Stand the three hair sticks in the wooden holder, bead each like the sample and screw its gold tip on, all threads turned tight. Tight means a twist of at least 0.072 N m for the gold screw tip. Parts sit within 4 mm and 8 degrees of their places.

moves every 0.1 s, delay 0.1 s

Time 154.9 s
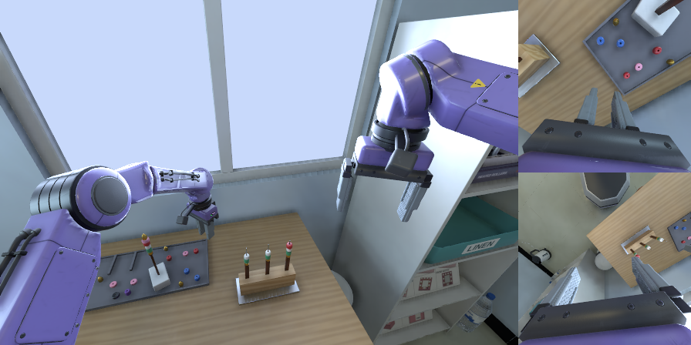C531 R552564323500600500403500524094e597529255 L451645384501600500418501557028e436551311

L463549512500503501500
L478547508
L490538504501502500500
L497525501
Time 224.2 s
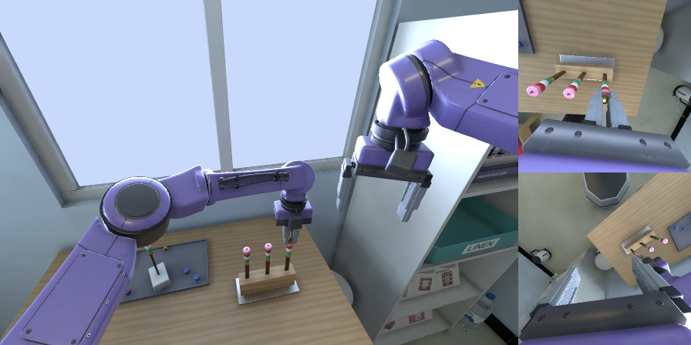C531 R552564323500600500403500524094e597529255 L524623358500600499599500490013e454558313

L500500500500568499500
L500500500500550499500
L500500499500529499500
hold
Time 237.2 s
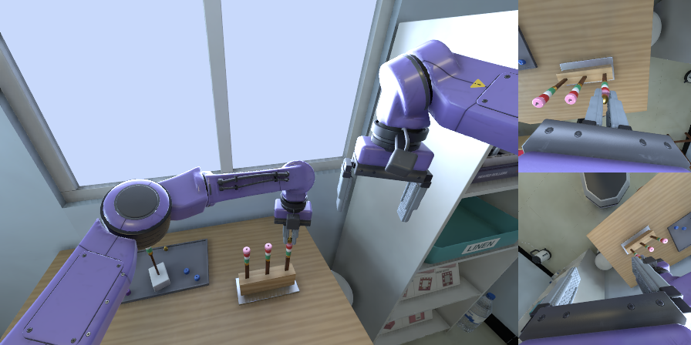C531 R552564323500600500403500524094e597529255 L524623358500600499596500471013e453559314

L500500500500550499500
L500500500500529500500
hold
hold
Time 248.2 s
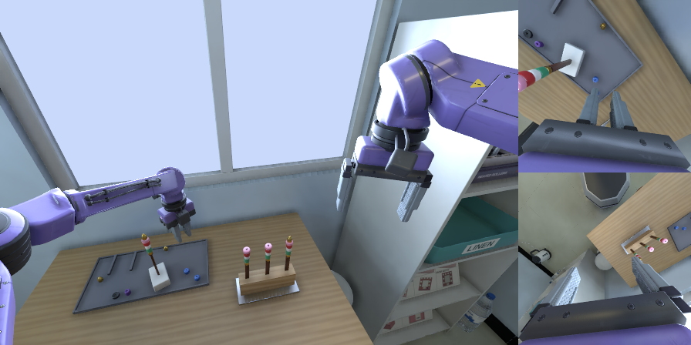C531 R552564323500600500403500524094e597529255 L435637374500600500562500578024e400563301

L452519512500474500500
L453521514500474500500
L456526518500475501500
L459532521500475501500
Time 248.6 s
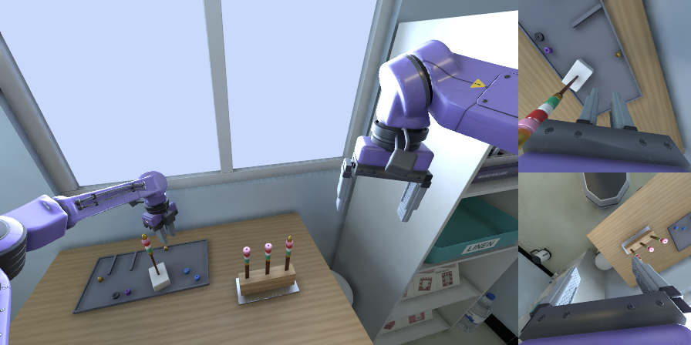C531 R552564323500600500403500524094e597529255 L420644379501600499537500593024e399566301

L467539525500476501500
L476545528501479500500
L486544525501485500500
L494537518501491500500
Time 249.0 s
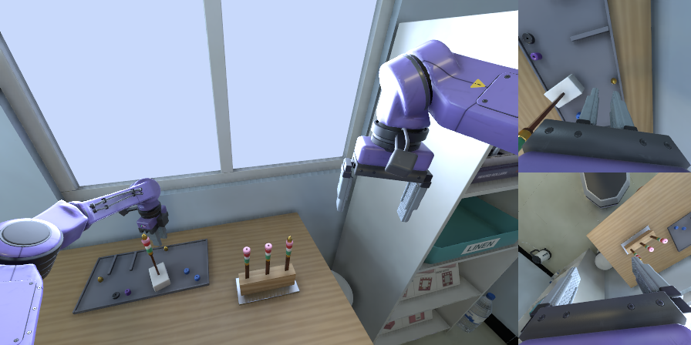C531 R552564323500600500403500524094e597529255 L411657387500600499514501599024e407575308

L498525509
L500514504
hold
hold
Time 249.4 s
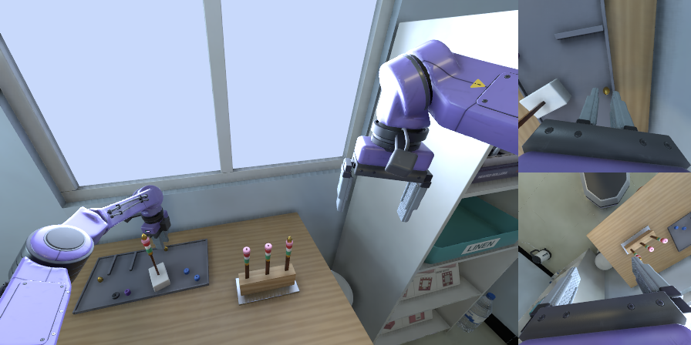C531 R552564323500600500403500524094e597529255 L410663389500600499511501599024e411580310

L501500500
hold
hold
L501503501
L502508503500500501500
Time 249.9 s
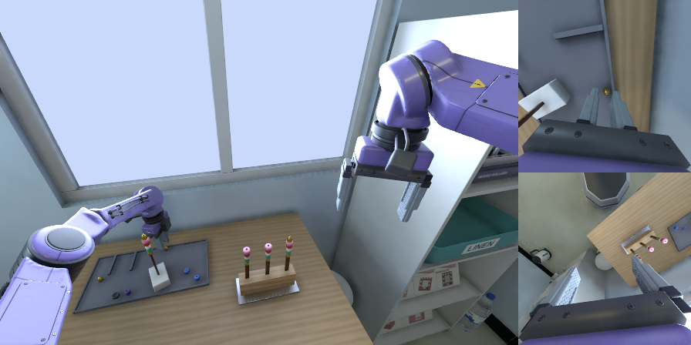C531 R552564323500600500403500524094e597529255 L410663389500600500511500599024e411580310

L503514503
L502517503
L501515501
L500511500
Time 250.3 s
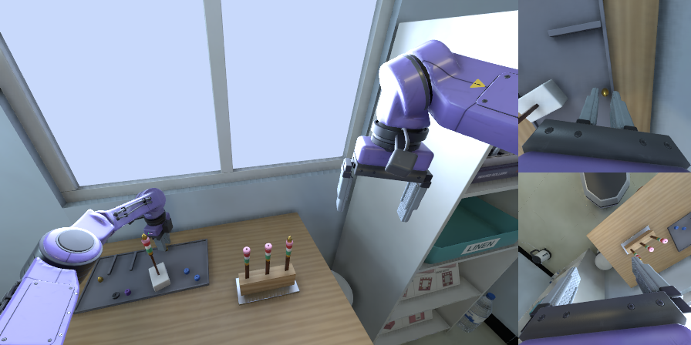C531 R552564323500600500403500524094e597529255 L411667390500600499511501599024e415584312

hold
L500503500
hold
L500501500
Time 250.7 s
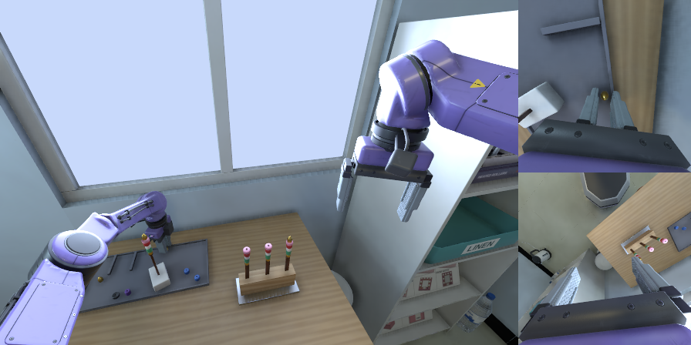C531 R552564323500600500403500524094e597529255 L411670390500600500511500599024e415585312

hold
L500500500500500500476
hold
hold
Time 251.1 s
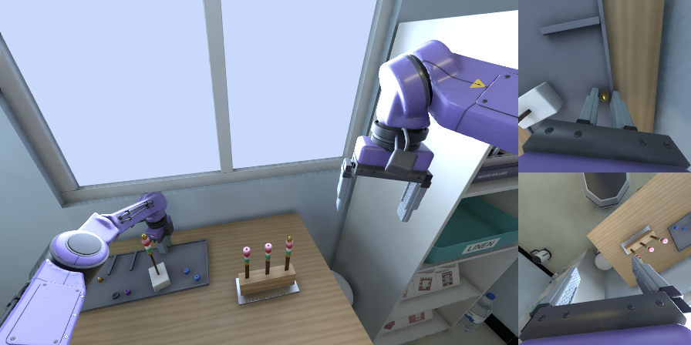C531 R552564323500600500403500524094e597529255 L411670390500600500511500599014e415585312

hold
L500498500
L500493499
L502485499
L511473498501497500500
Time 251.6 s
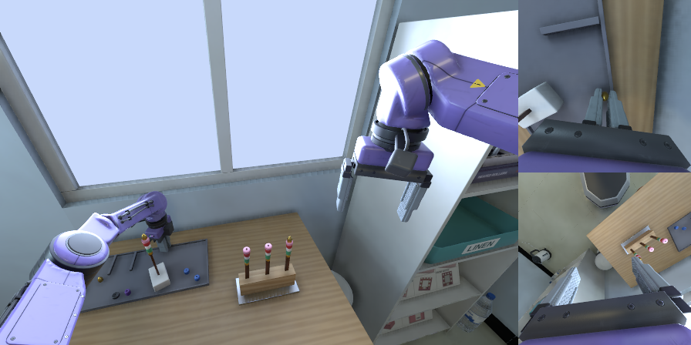C531 R552564323500600500403500524094e597529255 L411669390500600500511500599013e415584311

L524463497500493500500e489471495
L543461495500487500500e492468494
L557463493500482500500e500469498
L567467492500479500500
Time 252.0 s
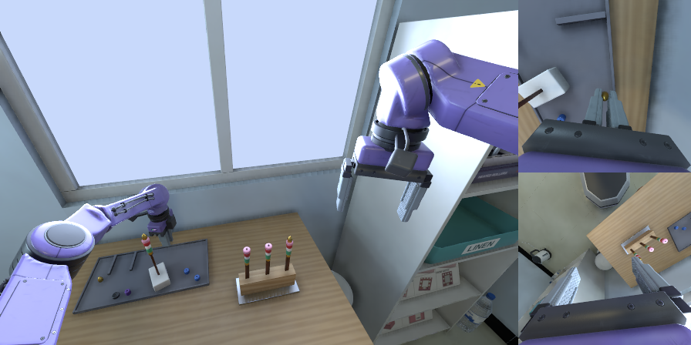C531 R552564323500600500403500524094e597529255 L419658389499600500502500600013e412574310

L571469491500478499500
L572470490499477499500
L571470489499477499500
L570469488499476500500
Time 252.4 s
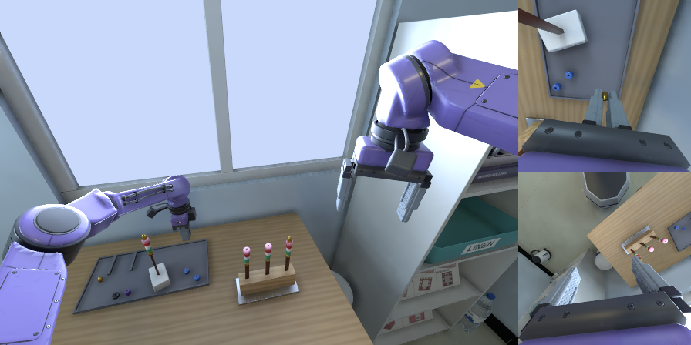C531 R552564323500600500403500524094e597529255 L441649387500600500478500598013e417565311

L569468486500475500500
L567468484500474500500e528474500
L563468482500473500500e528475498
L559468481500473499500e527476497
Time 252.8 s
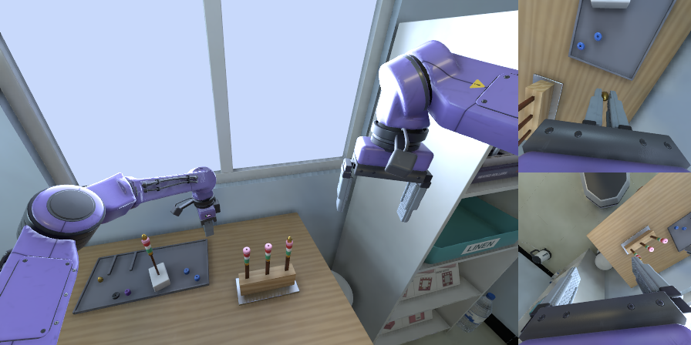C531 R552564323500600500403500524094e597529255 L462639382499600500453499588013e427556312

L554468480500473499500e526475495
L550468478500473499500
L546469476500473500500
L542469475499473500500
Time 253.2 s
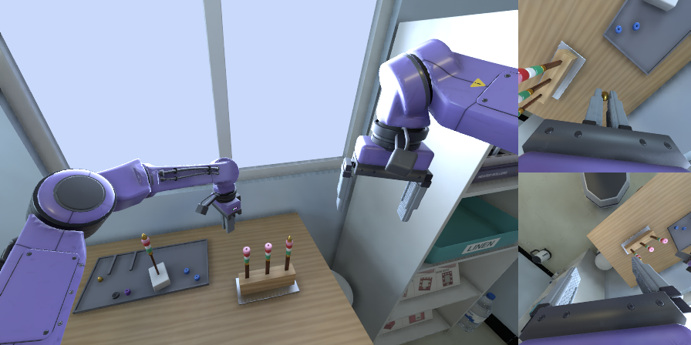C531 R552564323500600500403500524094e597529255 L480628376500600500429499571013e435547309

L539470474499474500500
L536470474499474500500
L535471474500474500500
L534472475500473500500e519478485
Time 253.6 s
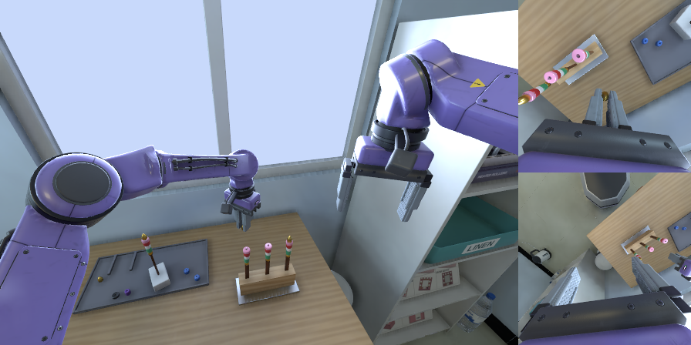C531 R552564323500600500403500524094e597529255 L492619368499600500412499547013e442539305

L534474475500473499500
L532477476500473499500
L530482477500474499500
L525493480500475500500
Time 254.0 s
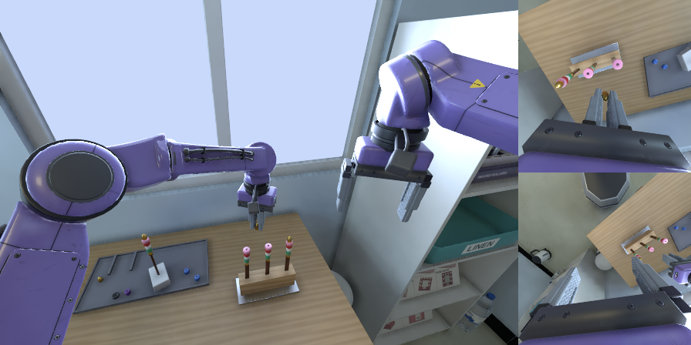C531 R552564323500600500403500524094e597529255 L504611360500600500401500516013e448533300

L520505485500477500500
L512515491499483500500
L506518495
L502515498
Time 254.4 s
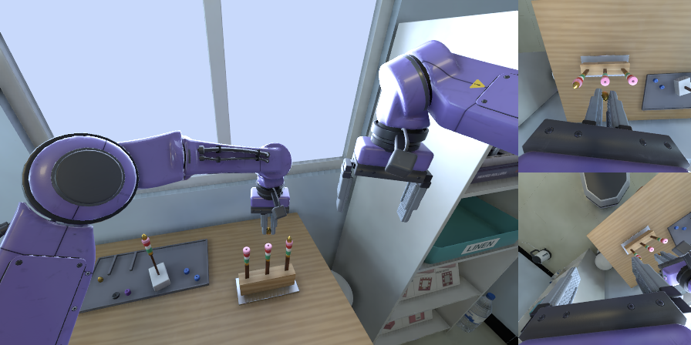C531 R552564323500600500403500524094e597529255 L508612356499600500400499496013e453532299

L500509499500498500500
L500503500
hold
hold
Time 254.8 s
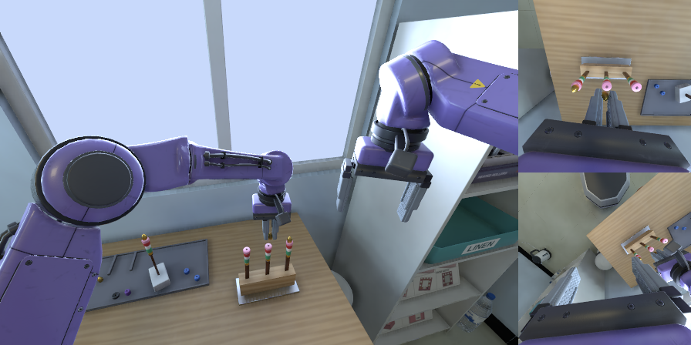C531 R552564323500600500403500524094e597529255 L509615355500600500400499494013e454532299

hold
L498504498
L497508497
L497512496500500499500
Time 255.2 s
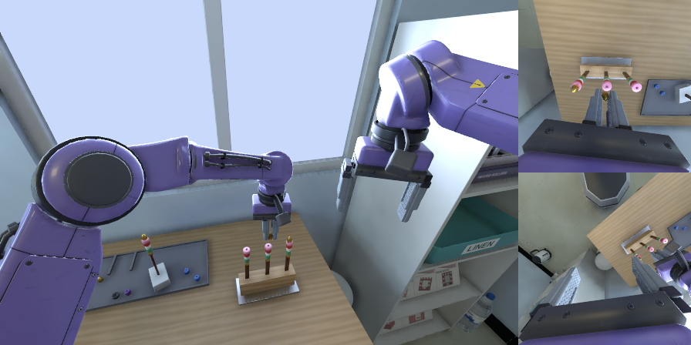C531 R552564323500600500403500524094e597529255 L508616355499600500400499493013e454532299

L498513497
L499511498
L500508500
L500506500
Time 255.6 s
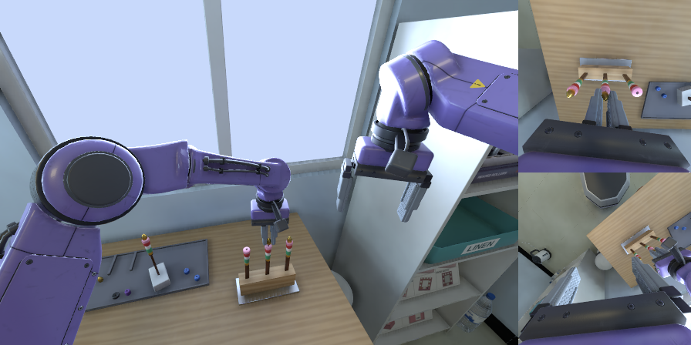C531 R552564323500600500403500524094e597529255 L508620355500600500400500493013e453533299

L500505500
L500504500
L500503500500504500500
L500502500500521500500e491506506
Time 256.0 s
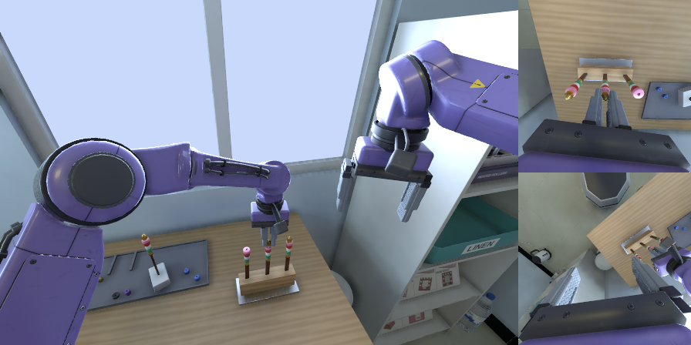C531 R552564323500600500403500524094e597529255 L508621355500600500400500494013e454533300

L500502500500542500500
L500502500500559500500
L499502500500567500500e478517515
L499502500500570500500
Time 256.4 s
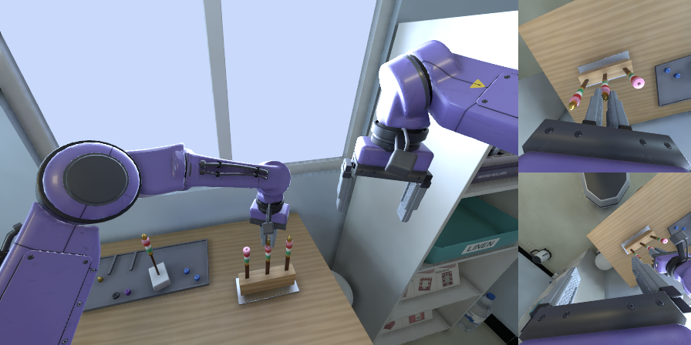C531 R552564323500600500403500524094e597529255 L508621355500600500410500544013e449536303

L500502500500571500500
L500502500500571500500
L500502500500571499500e482521513
L500502501500571499500
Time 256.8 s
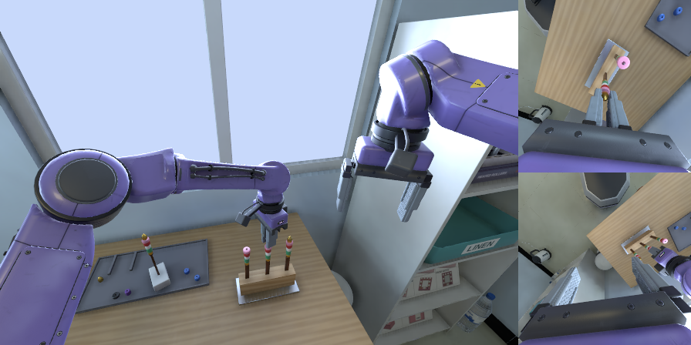C531 R552564323500600500403500524094e597529255 L508621354500600500466500594013e443542307

L499502501500571500500e483524512
L499502501501571500500
L499502500501571500500
L499502500501571500500e488522510
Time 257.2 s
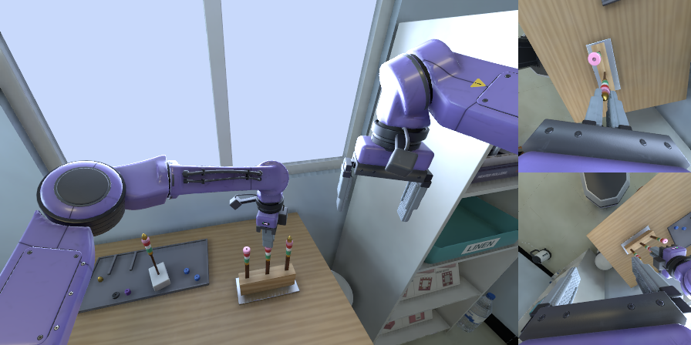C531 R552564323500600500403500524094e597529255 L508621355500600500541500591013e439548310

L499502500500571500500
L500502501500571500500
L499502501500571500500e493523508
L500502501501571500500
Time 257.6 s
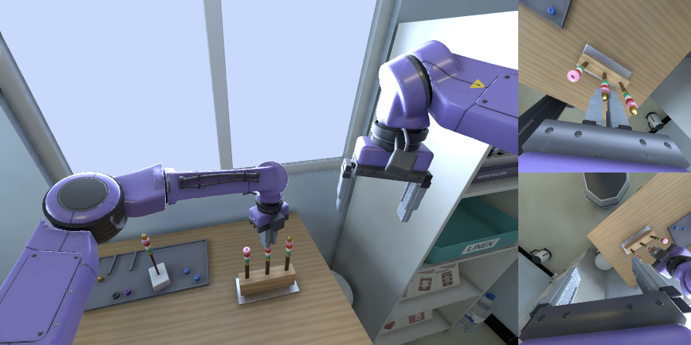C531 R552564323500600500403500524094e597529255 L508621354500600500596500529013e436555313

L500502501501572500500
L500502501501571500500e494523506
L499502500500571500500
L499502500500571500500
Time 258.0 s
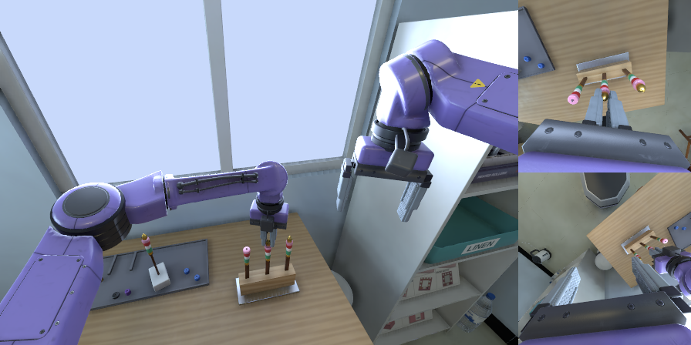C531 R552564323500600500403500524094e597529255 L508621355500600500593500463013e434561315

L499502500500568500500e495521504
L500502500500550500500
L500502500500529500500
hold
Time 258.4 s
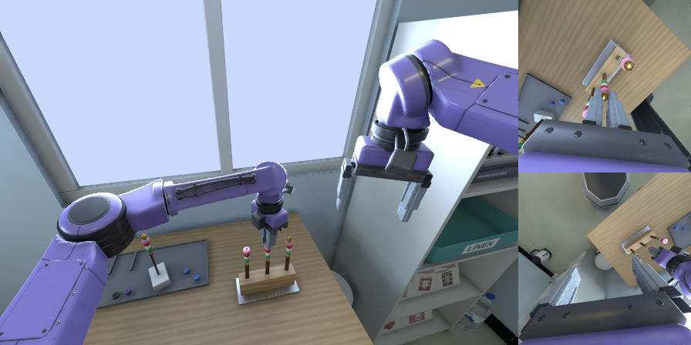C531 R552564323500600500403500524094e597529255 L508621354500600500556501417013e433566316

hold
hold
hold
L500502501499515500500
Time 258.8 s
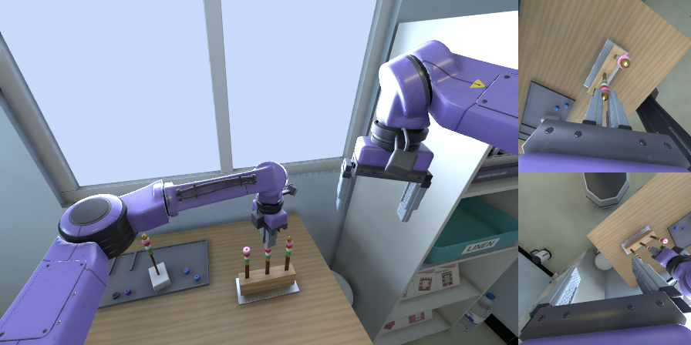C531 R552564323500600500403500524094e597529255 L508621355500600501553501415013e433567316

L500502501500530500500
L500502500500542500500
L499502500500544500500e498515502
L499502500500533500500
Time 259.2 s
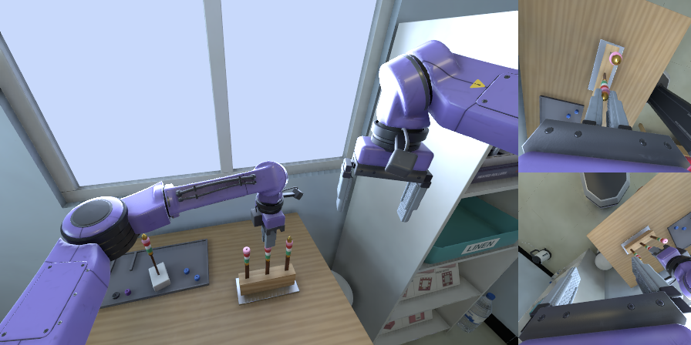C531 R552564323500600500403500524094e597529255 L508621355500600500520500402013e433569316

hold
hold
L500502500500503500500
hold
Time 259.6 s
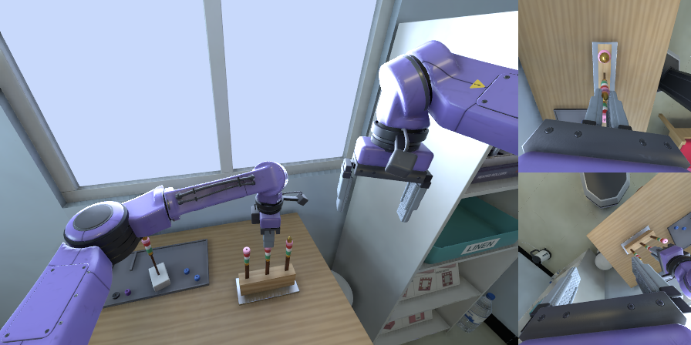C531 R552564323500600500403500524094e597529255 L508621355500600500503500400013e433571317

hold
hold
L500502500499498500510
L500502500499495500508
L500504500500489500500
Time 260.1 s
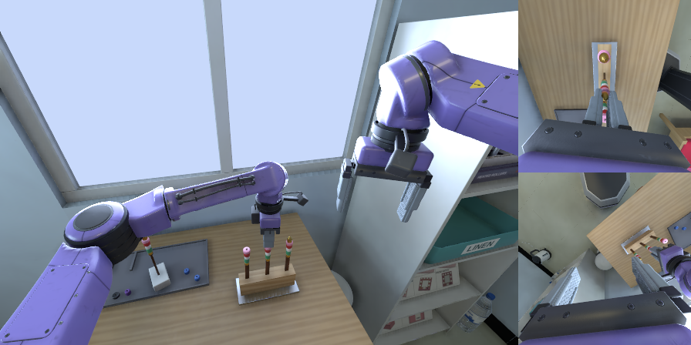C531 R552564323500600500403500524094e597529255 L508622354500600500505500400021e433571316

L500504500500480500500
L499503500500464500500
L500502500500448500500e501487498
L500500500500436500500
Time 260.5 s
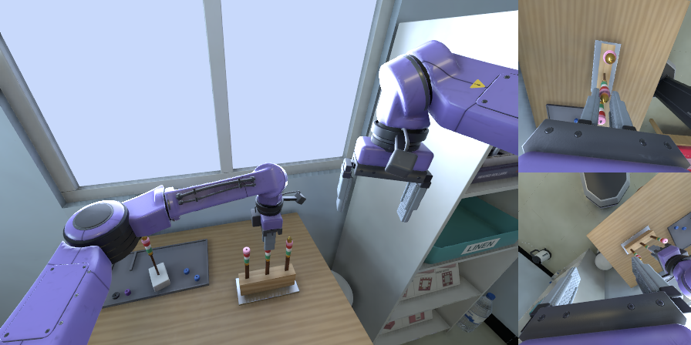C531 R552564323500600500403500524094e597529255 L508623354500600500529500404021e433569316

L500500500500430500500e502483497
L500499500500428500500
L500500500500428500500
L500500500500428500500e504479495
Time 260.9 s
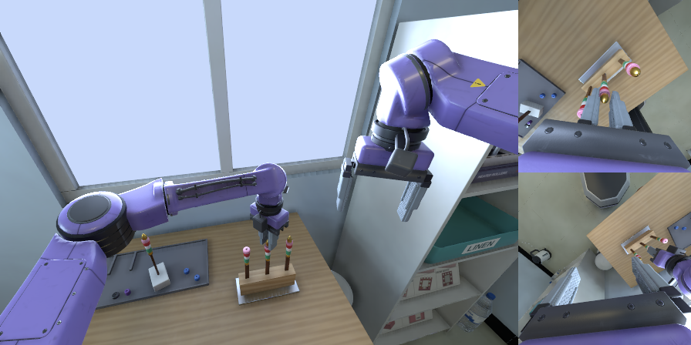C531 R552564323500600500403500524094e597529255 L508622354500600500591500458021e434562315

L500500500500427500500
L500499500500427500500e505481495
L500499500500427500500
L500499500500428500500
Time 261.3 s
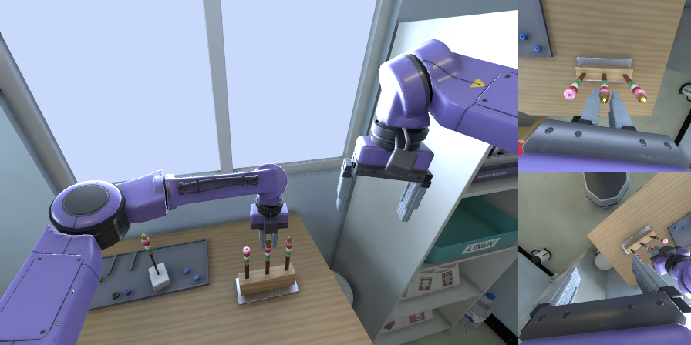C531 R552564323500600500403500524094e597529255 L508623354500600500597500526021e436556313

L500500500500428500500e508480493
L500500500500428500500
L500500500500428499500
L500499500500427499500e511480491
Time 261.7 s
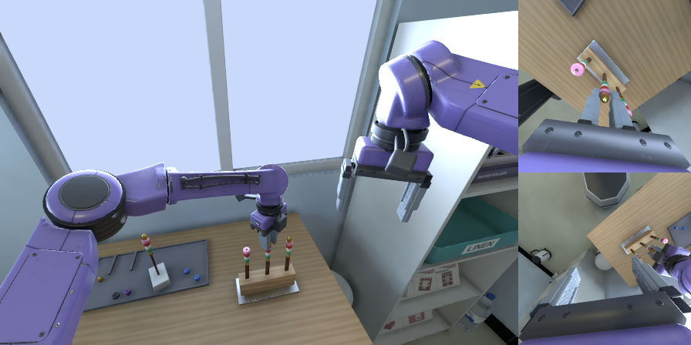C531 R552564323500600500403500524094e597529255 L508623355500600500550500587021e438549311

L500499500499427499500
L500499500499427500500
L500499500499428500500e516480489
L500500500500428500500
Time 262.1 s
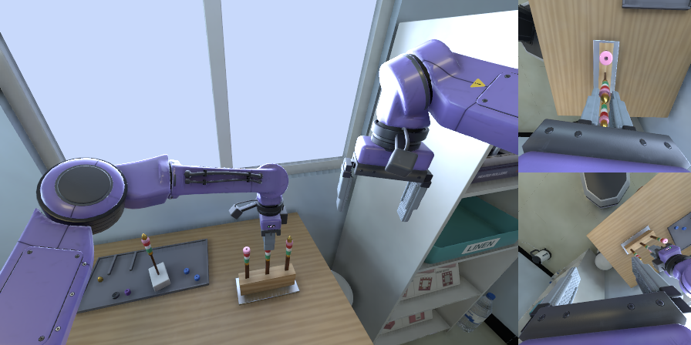C531 R552564323500600500403500524094e597529255 L508622355500600500473500596021e443543307

L500500500500428500500
L500500500500428500500e518483487
L500499500499428500500
L500499500499428500500
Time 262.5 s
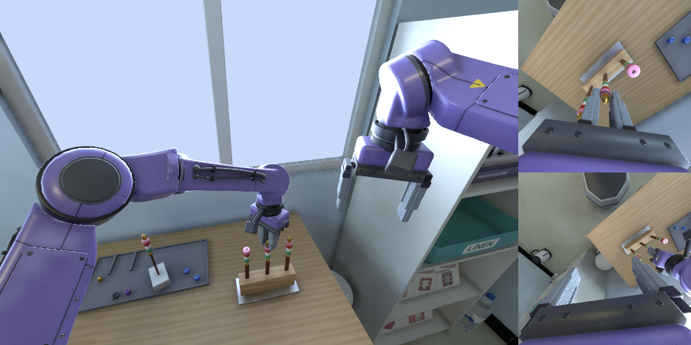C531 R552564323500600500403500524094e597529255 L508623355500600500413500549021e449537303

L500500500500428500500
L500500500500428500500e523486485
L501500499500427500500
L500499500500427500500
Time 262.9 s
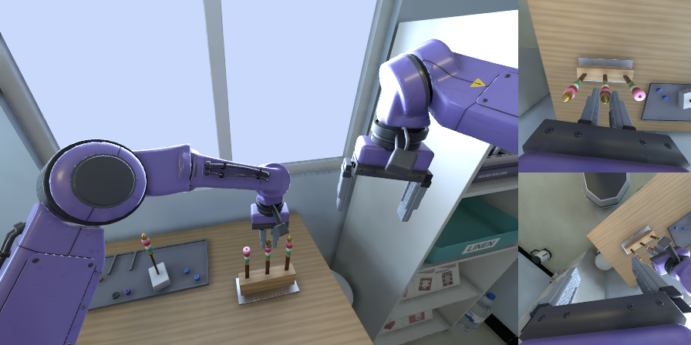C531 R552564323500600500403500524094e597529255 L508623355500600500404500473021e456532299

L500500500500431500500
L500499500500450500500
L500500500500471500500
hold
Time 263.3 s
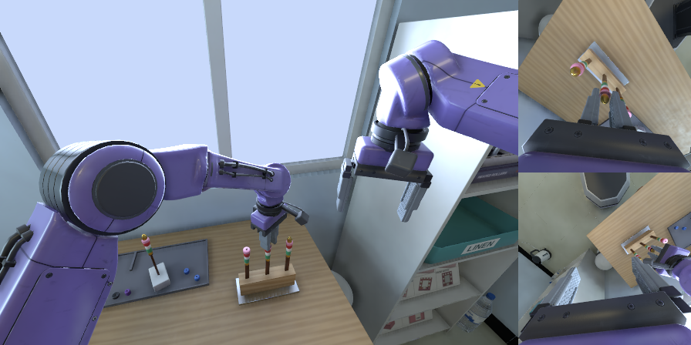C531 R552564323500600500403500524094e597529255 L508623355500600500443500418021e463530295

L500500500500497500479
hold
hold
hold
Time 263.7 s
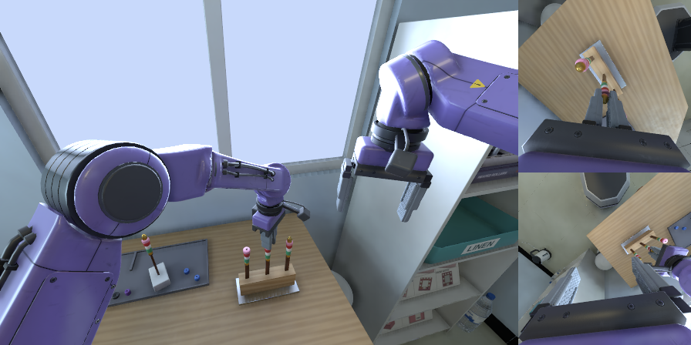C531 R552564323500600500403500524094e597529255 L508623355500600500448500415013e463530294

L500500500500504500500e495501503
L500500500500523500500e488503507
L500500500500545500500
L500500500500562500500
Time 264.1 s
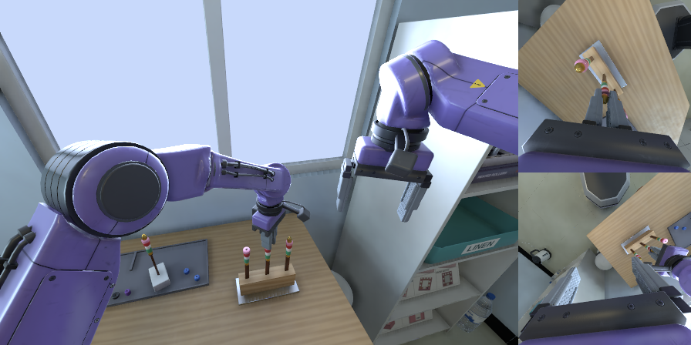C531 R552564323500600500403500524094e597529255 L508623355500600500439500421013e460531296

L499500500500570499500
L500500500500573499500e473512516
L500500500500574499500
L500500500501575500500
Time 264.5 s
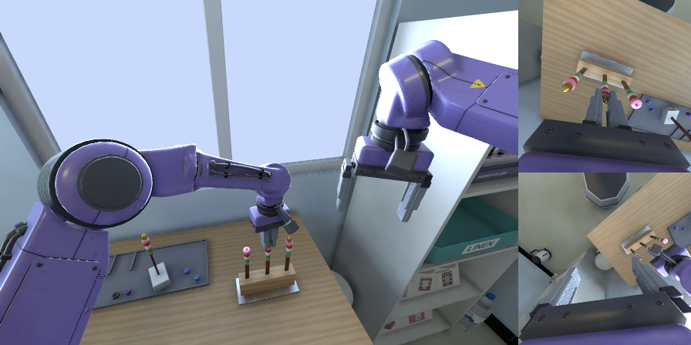C531 R552564323500600500403500524094e597529255 L508623354500600500401500484013e453534301

L500500500501575500500e476517516
L500500500501575500500
L500500500500574500500
L500499500500574500500e480521514
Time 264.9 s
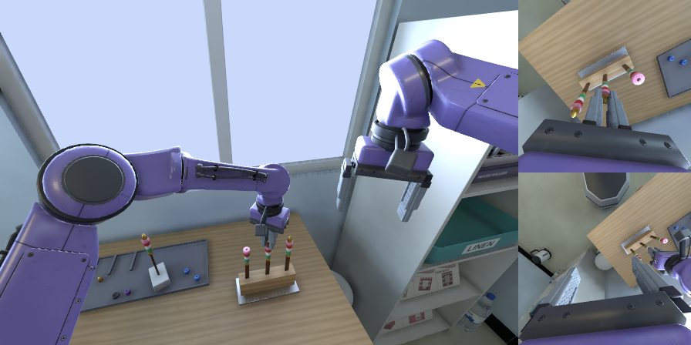C531 R552564323500600500403500524094e597529255 L508623354500600500421500561013e446539305

L500499501500574500500
L500499500500575500500
L499500500500575500500
L499500500501575500500e485522510
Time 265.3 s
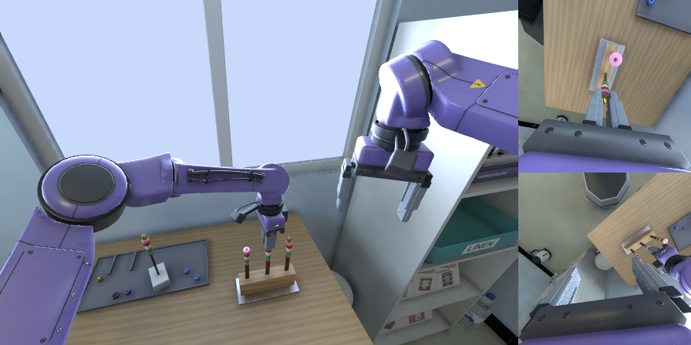C531 R552564323500600500403500524094e597529255 L508622354500600500490500600013e441546309

L500500500501575500500
L500500500501574500500
L500500500500574500500e490524509
L500500500500574500500
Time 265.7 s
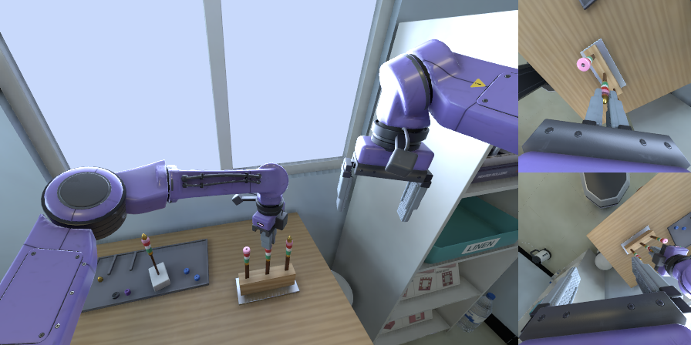C531 R552564323500600500403500524094e597529255 L508622354500600500573500568013e437553312

L500500500500575499500
L500500500500575499500
L500500500500575499500e493522506
L500500500500575500500
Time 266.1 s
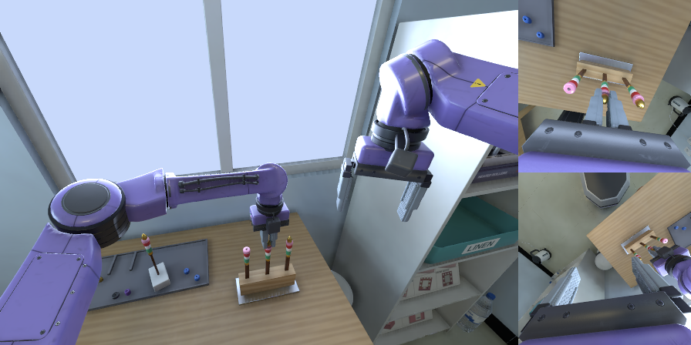C531 R552564323500600500403500524094e597529255 L508622354500600500600500494013e435559314

L500500500501575500500e494524505
L500500500501574500500
L500500500500571499500
L500500500500552500500
